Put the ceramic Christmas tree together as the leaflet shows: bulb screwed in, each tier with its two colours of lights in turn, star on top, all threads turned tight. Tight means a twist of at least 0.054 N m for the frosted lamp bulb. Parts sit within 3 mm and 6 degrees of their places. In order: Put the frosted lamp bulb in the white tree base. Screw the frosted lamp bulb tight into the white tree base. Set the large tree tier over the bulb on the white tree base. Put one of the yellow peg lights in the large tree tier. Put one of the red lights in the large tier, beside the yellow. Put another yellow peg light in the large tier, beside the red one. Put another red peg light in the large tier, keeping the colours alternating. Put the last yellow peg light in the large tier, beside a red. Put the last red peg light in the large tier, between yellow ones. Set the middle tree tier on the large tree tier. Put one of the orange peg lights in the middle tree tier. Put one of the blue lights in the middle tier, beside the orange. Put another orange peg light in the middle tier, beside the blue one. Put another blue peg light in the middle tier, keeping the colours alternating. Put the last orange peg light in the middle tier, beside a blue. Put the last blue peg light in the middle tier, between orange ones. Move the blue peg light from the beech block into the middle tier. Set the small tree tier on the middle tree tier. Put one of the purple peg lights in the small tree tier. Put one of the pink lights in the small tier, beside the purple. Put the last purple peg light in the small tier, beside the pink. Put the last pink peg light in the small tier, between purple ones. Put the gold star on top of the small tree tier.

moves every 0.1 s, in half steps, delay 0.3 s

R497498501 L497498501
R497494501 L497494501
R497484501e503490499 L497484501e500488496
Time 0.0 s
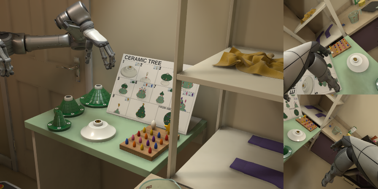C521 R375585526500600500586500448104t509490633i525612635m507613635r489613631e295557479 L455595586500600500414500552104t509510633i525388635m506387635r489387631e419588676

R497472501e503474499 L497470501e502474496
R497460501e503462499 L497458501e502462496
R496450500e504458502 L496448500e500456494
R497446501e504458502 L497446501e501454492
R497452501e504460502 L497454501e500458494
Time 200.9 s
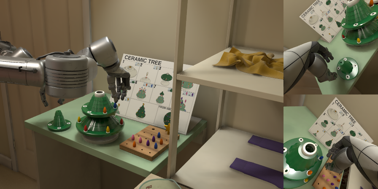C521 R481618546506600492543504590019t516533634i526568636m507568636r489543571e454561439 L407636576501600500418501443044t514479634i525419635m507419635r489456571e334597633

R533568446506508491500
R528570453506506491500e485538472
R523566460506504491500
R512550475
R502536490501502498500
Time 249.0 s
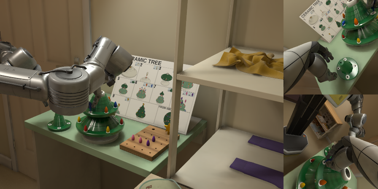C521 R454622540496597523403491521005t517539634i526560635m507559635r489545562e454572444 L407636576501600500418501443044t514479634i525419635m507419635r489456571e334598633

R498506499t497506498
R497506501t497506498
R497506501t497506498
Rt497506498
Rt497506498
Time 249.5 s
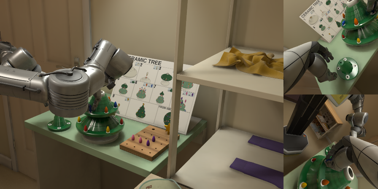C521 R454625540496597523403491521005t517539634i526560635m507559635r489545562e454574444 L407636576501600500418501443044t514479634i525419635m507419635r489456571e334598633

R496498498t497506498
Rt497506498
Rt497506498
Rt497506498
Rt497506498
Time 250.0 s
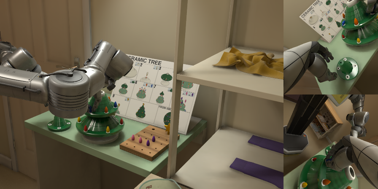C521 R454626540496597523403491521005t517539634i526560635m507559635r489545562e454574444 L407636576501600500418501443044t514479634i525419635m507419635r489456571e334598633

R498498499t497506498
Rt498506498
Rt498506498
Rt498506498
Rt498506498
Rt499503499i499498499m500499499
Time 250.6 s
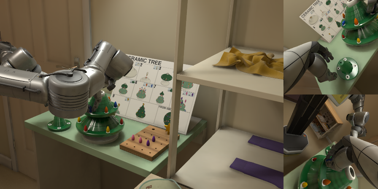C521 R454626540496597523403491521005t517539634i526560635m507559635r489545562e454574444 L407636576501600500418501443044t514479634i525419635m507419635r489456571e334598633

Rt500500501i500499500m500499500
Rt500499500i500501500m500501500
Ri500501500m500501500
Rt500499499i500502500m500502500
Ri500502500m500502500
Rt500498500i500502500m500502500
Rt500499500i500502500m500503500r500499502
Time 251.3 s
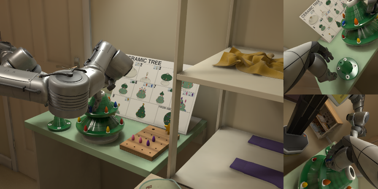C521 R454626540496597523403491521007t516537634i526561635m507560635r489545562e454574444 L407636576501600500418501443044t514479634i525419635m507419635r489456571e334598633

R496494498i500502500r500499505
R496486498r500499506
R498472499r500499506
R497458501
R496458500r500500502
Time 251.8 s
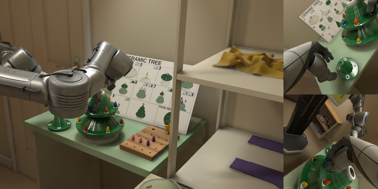C521 R454626539496597523403491521012t516536634i526564635m507564635r489544564e454574444 L407636576501600500418501443044t514479634i525419635m507419635r489456571e334598633

R496468498r500500501
R498480499r500500501
hold
hold
hold
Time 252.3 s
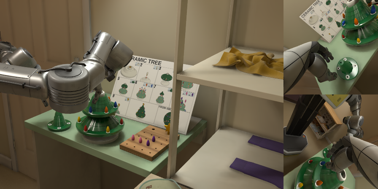C521 R454618539496597523403491521012t516536634i526565635m507565635r489544570e455570444 L407636576501600500418501443044t514479634i525419635m507419635r489456571e334598633

Rt500499501i500503501
Rt498489502i499514503m499493494
Rt495473503i497530503m499481473
Rt494463500i494537499m500484457
Rt495467497i495532496m501492457
Rt497479496i494518496m501500476
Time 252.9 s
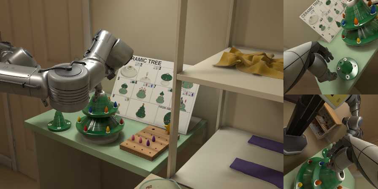C521 R454616539496597523403491521017t516533635i526570637m506563634r489544571e455570444 L407636576501600500418501443044t514479634i525419635m507419635r489456571e334598633

Rm500500491
Rm500501496
hold
R497494503500502500500t501505501i499497501
R496486505498506499500t501509501i499494501e503488510
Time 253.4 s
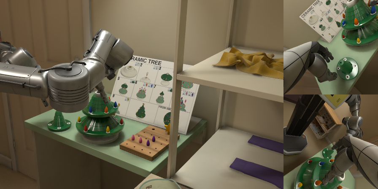C521 R454616539496597523403491521072t509491633i517612634m507546583r489544571e455570444 L407636576501600500418501443044t514479634i525419635m507419635r489456571e334598633

R496484509498514499500t502511501i500491501e502486505
R496490516498524499500t502510500i500490500e500494496
R495496517497530501500t502510500i500490500e500496496
R494496519497534501500t502509500i500490500
R495496522498536499500t502510500i500490500
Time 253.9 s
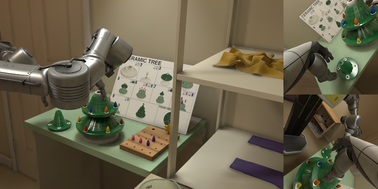C521 R454614541497598522404491526061t510499634i516605636m506547580r489544571e455568444 L407636576501600500418501443044t514479634i525419635m507419635r489456571e334598633

R495496524500536500500t502510500i500489500
R495496524500536500500t502509500i500489500
R495498522498536499500t501509500i500489500
R495498522496536498500t501508500i500489500
R495498524498536499500t501507500i500489500
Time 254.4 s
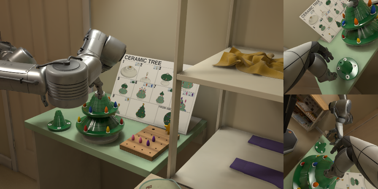C521 R453614547503598519417492555038t513514634i516588636m506547580r489544571e455566441 L407636576501600500418501443044t514479634i525419635m507419635r489456571e334598633

R495496524498534499500t501508500i500494500e501490507
R495496524498534499500t501508500i500494500e502484505
R495496524498536499500t500503499i500494499m500500499e502490512
R497498524498536499500t500507498i501489497m500500497r500500497
R497498524498536499500t500509498i501490497m500500496
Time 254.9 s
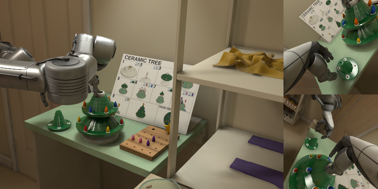C521 R453614553509599513440494580018t514526634i517572636m507547580r489544571e455563441 L407636576501600500418501443044t514479634i525419635m507419635r489456571e334597633

R495498524498534499500t501508498r500500497
R497498524499534497500t500505499m500500497r500500497
R497498524498536499500t499502500m500500497r500500497
R495498522498536499500t499501500m500500497r500500497
R496498520498536499500t499495502i498509503m500501504r500500505
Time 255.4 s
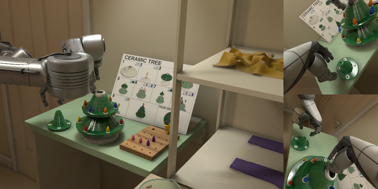C521 R453613559512599507470497595001t516536633i518560633m507547576r489544568e455562444 L407636576501600500418501443044t514479634i525419635m507419635r489456571e334598633

R494502519498534499500m500501504
R495504517498534499500
R497512518498532499500m500500502
R497522518496524498500i500501500
R496530516499516497500
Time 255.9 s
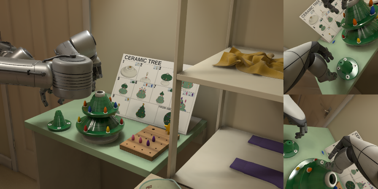C521 R453613565513599500504499600007t516534634i517566635m507548577r489543570e456566452 L407636576501600500418501443044t514479634i525419635m507419635r489456571e334598633

R497534507m500499501
R497526501
Rm500499501
hold
hold
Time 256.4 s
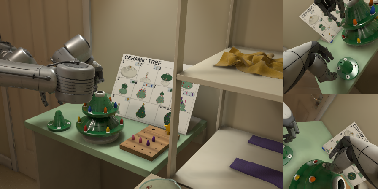C521 R452620569513599496524501597010t516532634i517568636m507548579r489544571e455572459 L407636576501600500418501443044t514479634i525419635m507419635r489456571e334598633

hold
hold
hold
hold
hold
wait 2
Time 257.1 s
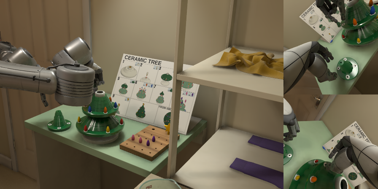C521 R453622569514599496523500597009t516532634i517568636m507547580r489544571e455573459 L407636576501600500418501443044t514479634i525419635m507419635r489456571e334598633

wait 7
R498492499 L493488506
R500484500 L488480519
R501486509499506502500e501486518 L472482547
R505496519499516502500 L460488572
R514508536502524501500 L452492586
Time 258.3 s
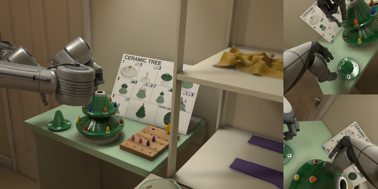C521 R453621569514599497523500597009t516532634i517568636m507547580r489544571e455573459 L407635577501600500418501443044t514479634i525419635m507419635r489456571e334597634

R518520546504532502500 L450492592e394460543
R522528548504536502500 L449494589e395454535
R522530546504536502500 L451494588e394452528
R520532542506536502500 L452492586
R518534540506536502500 L452490586
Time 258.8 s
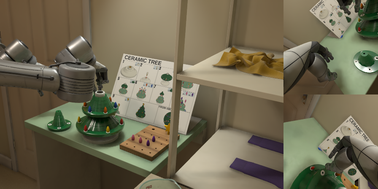C521 R456622576511599495540500592009t516532634i517568636m507547580r489544571e455574467 L397632596501600500418501443044t514479634i525419635m507419635r489456571e312590644

R519540538504536502500 L453492584
R518542535504536502500 L455492579
R517544533506536502500 L468496558
R516546530506536502500 L480500533
R517550528504536502500 L492498514
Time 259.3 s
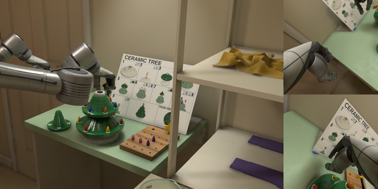C521 R462633590505600495571500570009t516532634i517568636m507547580r489544571e450583483 L383631623501600500417500443044t514479634i525419635m507419635r489456571e284576649

R518548529504536500500 L497498503
R516546530504536500500e461522560
R513544527504534502500e461516560
R508536518504524502500
R503528508503512499500
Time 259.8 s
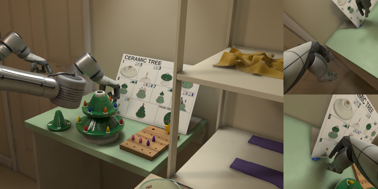C521 R467646599501600498591500542009t516532634i517568636m507547580r489544571e442592497 L379631630501600500418501443044t514479634i525419635m507419635r489456571e274571648

R503514499
hold
hold
hold
hold
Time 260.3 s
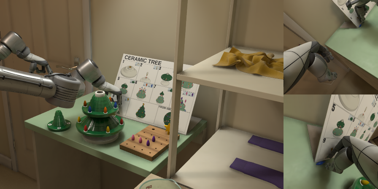C521 R469654603500600499596501528009t516532634i517568636m507547580r489544571e435596506 L379631630501600500418501443044t514479634i525419635m507419635r489456571e274571648

hold
L502498496
R500498496 L502498494
hold
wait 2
R500500496500504500500
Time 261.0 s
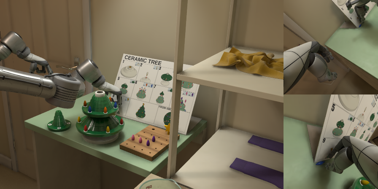C521 R469654603500600499596500528009t516532634i517568636m507547580r489544571e435596506 L379631630501600500418501443044t514479634i525419635m507419635r489456571e275571648

R498502495500510500500
R498504495500514500500
R496506494500518500500
R496508494502520501500
R496508494503516499500
R497508492501508498500
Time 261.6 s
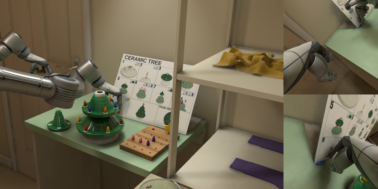C521 R469655602500600499598500520009t516532634i517568636m507547580r489544571e434597507 L379631630501600500418501443044t514479634i525419635m507419635r489456571e275571648

R494510493
R493508495
R493506495
R493504497
R491500501
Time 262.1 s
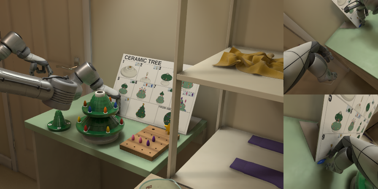C521 R468658602500600500599500511009t516532634i517568636m507547580r489544571e432599509 L379631630501600500418501443044t514479634i525419635m507419636r489456571e275571648

R490498503
R490498503
R490498503
R488498502
R488496504
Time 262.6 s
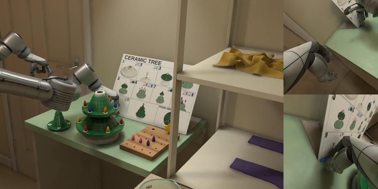C521 R465659602500600500599500511009t516532634i517568636m507547580r489544571e431600509 L379631630501600500418501443044t514479634i525419635m507419635r489456571e275571648

R488496504
R490498503
R490498503
R490498503
R488498502
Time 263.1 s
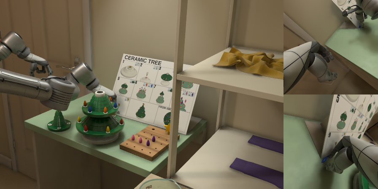C521 R463659604500600500599500511009t516532634i517568636m507547580r489544571e429600511 L379631630501600500418501443044t514479634i525419635m507419635r489456571e275571648

R488498502
R488498502
R490496503e495492513
R490496503
R490498503
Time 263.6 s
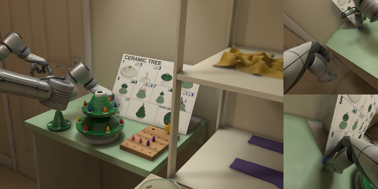C521 R460659606500600500599500511009t516532634i517568636m507547580r489544571e428601512 L379631630501600500418501443044t514479634i525419635m507419635r489456571e275571648

R491500501
R494498500
hold
hold
hold
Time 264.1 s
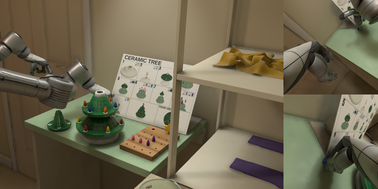C521 R458659607500600500599500511009t516532634i517568636m507547580r489544571e427600514 L379631630501600500418501443044t514479634i525419635m507419635r489456571e275571648

hold
R500484494
R500472494498500499500
R497476497493492495500
R493488501488482493500t500499500i500501500
R492492503483476489500i500502500
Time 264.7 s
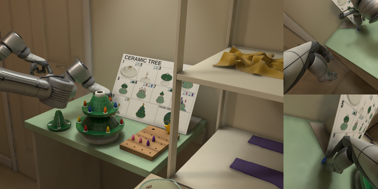C521 R458657607500600500599500511009t516532634i517568636m507547580r489544571e428600514 L379631630501600500418501443044t514479634i525419635m507419635r489456571e275571648

R491494505480472485500
R491496507480472485500
R491496505482472486500
R490494504482472486500
R488496504480472485500e493482517
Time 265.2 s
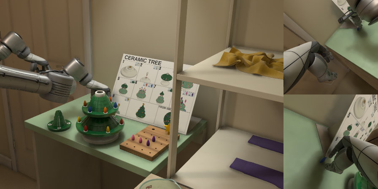C521 R457655608511598487595493531011t515531634i517570636m507547580r489544571e428596516 L379631630501600500418501443044t514479634i525419635m507419635r489456571e275571648

R490496504480472485500
R490496504480472485500
R490496504481472488500
R490496504481470488500
R490498503480470485500
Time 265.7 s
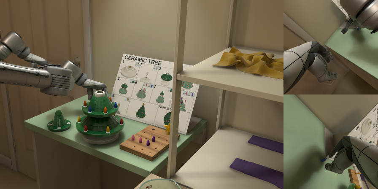C521 R455654609528593475583489554011t515531634i517570636m507547580r489544571e427592519 L379631630501600500418501443044t514479634i525419635m507419635r489456571e275571648

R490498503480472485500
R490498504482472486500
R490498503482472486500
R492500499481474488500e499486508
R492502499483476489500
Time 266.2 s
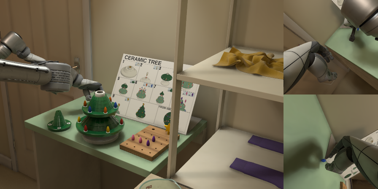C521 R453653611550580468561493579011t515531634i517570636m507547580r489544571e426590521 L379631630501600500418501443044t514479634i525419635m507419635r489456571e275571648

R494506500489484491500
R496510500495490496500
R496506498498496499500
hold
R499498497
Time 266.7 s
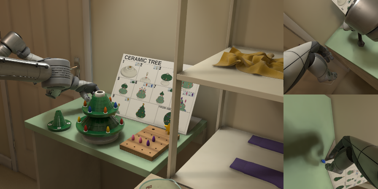C521 R452654612565570469543500590011t515531634i517570636m507547580r489544571e426587523 L379631630501600500418501443044t514479634i525419635m507419635r489456571e275571648

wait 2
R502504496500496500500
R507508494500494500500
R514512493502494501500
R518514492
R516512492
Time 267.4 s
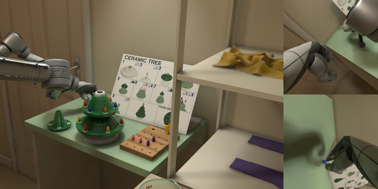C521 R452655613565569470541501591011t515531634i517570636m507547580r489544571e426588522 L379631630501600500418501443044t514479634i525419635m507419635r489456571e275571648

R513508490500498500500
hold
R502500496
hold
hold
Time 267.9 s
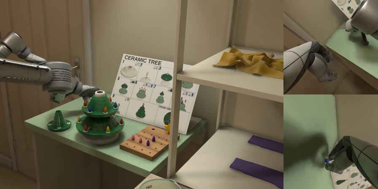C521 R456659611566570472538500592011t515531634i517570636m507547580r489544571e427590520 L379631630501600500418501443044t514479634i525419635m507419635r489456571e275571648

Rt500502500i500498500
Rt500505499i500495499m500500499
Rt500501500i500498500m499500500
R500500496
hold
R499500497
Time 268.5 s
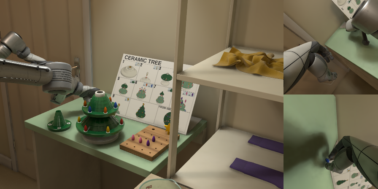C521 R456659611566570472538500593007t516534634i517567635m507547580r489544571e427590520 L379631630501600500418501443044t514479634i525419635m507419635r489456571e275571648

R499500497m501500500
R499502497
R499502497
hold
R500504496i500501500
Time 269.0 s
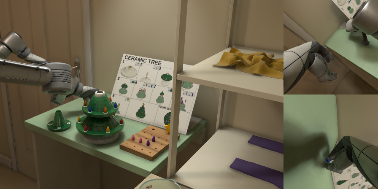C521 R456660611566570472538500592008t516533634i517568636m507547580r489544571e427590520 L379631630501600500418501443044t514479634i525419635m507419635r489456571e275571648

hold
R499498497
hold
hold
hold
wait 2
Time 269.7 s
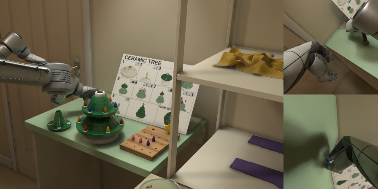C521 R456660611566570473538500592008t516533634i517568635m507547580r489544571e427591520 L379631630501600500418501443044t514479634i525419635m507419635r489456571e275571648

R500500496i499501500
R500502496t500502500i500499500
Rt501505500i501496500
hold
Rt501505500i501494500
Rt501505500i501493500
Rt501505500i501493500
R500504496t501506500i501491499
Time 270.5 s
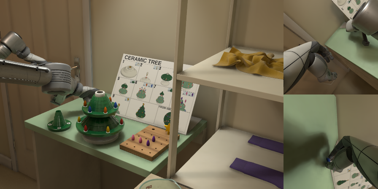C521 R456660611567569473538500593004t516536635i517567636m507547580r489544571e427591520 L379631630501600500418501443044t514479634i525419635m507419635r489456571e275571648

Rt501506498i502491497
Rt501513495i503484494m500500497r500500498
Rt502520492i504478491r500500497
Rt502521492i504478491m500500496r500500497
Rt502521492i504477491m500500497r500500497
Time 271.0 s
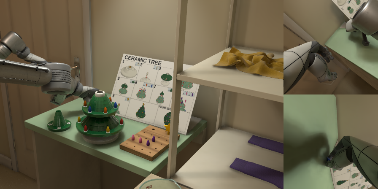C521 R456660611567569473538500593000t516539635i517563637m507547580r489544571e427591520 L379631630501600500418501443044t514479634i525419635m507419635r489456571e275571648

Rt502521492m500500497r500500497
Rt502520492m500500497r500500497
Rt502520493m500500497r500501497
Rt502520493m500500497r500501497
Rt502520493m500500497r500501497
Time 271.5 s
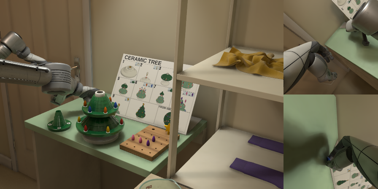C521 R456660611567569473538500593000t517540634i517563636m507547575r489544566e427591520 L379631630501600500418501443044t514479634i525419635m507419636r489456571e275571648

Rt502519493i504479491m500500497r500501497
R500502496t501516494i503481493m500500497
Rt501514495i503483494m500501498r500501499
R500498496t501513496i503484495m500501498r500501499
Rt501512496i502485495
R500494496t501512496i502486495
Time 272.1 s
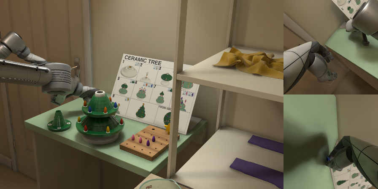C521 R456660611567569473538500593000t517540634i517562636m507547570r489545561e427591520 L379631630501600500418501443044t514479634i525419635m507419635r489456571e275571648

R500492496t501512496i502487495
R499488497t501508498i502491497
R499488497t500506498i501494498m500500502r500500502
Rm500499503r500499503
Rm500499504r500499504
